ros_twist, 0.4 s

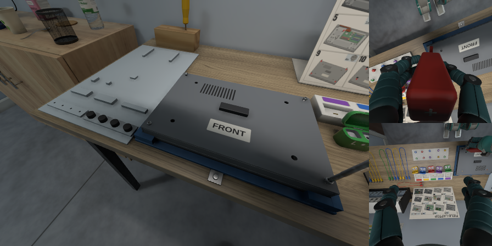R 398 -388 484, 0 0 -100, 0 100 0, 126, tips 0 -75 146, 12 74 147, -12 74 147. L 316 -138 180, -2 1 -100, 41 91 -1, 35, tips 0 27 145, 12 -25 146, -12 -25 146. Base. Head 22 49. Camera 178 29 236, 61 24 -75, 37 -93 0

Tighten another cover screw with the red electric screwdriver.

right_twist: {linear: {x: 0.000, y: 0.000, z: 0.000}, angular: {x: 0.00, y: 0.00, z: 0.00}}
right_gripper: {position: 0.126}
right_thumb: {thumb_x: 0.000, thumb_y: 0.000, thumb_z: 0.000}
right_index: {index_x: 0.000, index_y: 0.000, index_z: 0.000}
right_middle: {middle_x: 0.000, middle_y: 0.000, middle_z: 0.000}
left_twist: {linear: {x: 0.000, y: 0.000, z: 0.000}, angular: {x: 0.00, y: 0.00, z: 0.00}}
left_gripper: {position: 0.020}
left_thumb: {thumb_x: 0.000, thumb_y: 0.000, thumb_z: 0.000}
left_index: {index_x: 0.000, index_y: 0.000, index_z: 0.000}
left_middle: {middle_x: 0.000, middle_y: 0.000, middle_z: 0.000}
cmd_vel: {linear: {x: 0.000, y: 0.000}, angular: {z: 0.000}}
head: {pan: 0.00, tilt: 0.00}
